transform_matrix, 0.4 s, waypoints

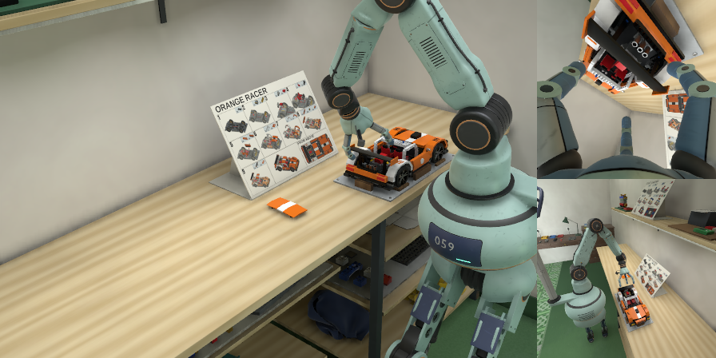R -114 -382 151, -62 -2 -78, 18 -98 -11, 122, tips 0 -69 147, 60 34 147, -60 35 147. Base. Camera 1339 641 928, -63 -63 -45, -69 72 -5
matrix: 0.763 0.178 -0.621 -0.114 0.211 -0.977 -0.022 -0.382 -0.611 -0.114 -0.783 0.151; gripper: 0.122; thumb: 0.000 -0.069 0.147; index: 0.060 0.034 0.147; middle: -0.060 0.035 0.147
base: 0.000 0.000 0.000

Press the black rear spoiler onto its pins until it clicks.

matrix: 0.890 -0.244 -0.386 -0.144 -0.268 -0.963 -0.010 -0.392 -0.369 0.113 -0.923 0.160; gripper: 0.123
